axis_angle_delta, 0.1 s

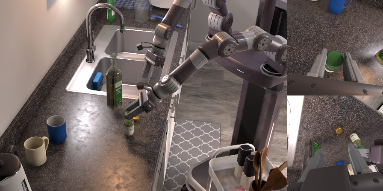R 566 -111 191, 39 6 -92, 14 98 12, 59. L 729 -18 119, 64 -40 -66, -53 -85 0, 38. Camera 1500 1155 1189, -48 -67 -57, -82 57 2

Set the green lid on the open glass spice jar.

right position: 0.0 0.0 0.0
left position: 0.1 0.2 0.0; rotation: -0.51 -0.86 0.00 4.6; gripper: 2.8
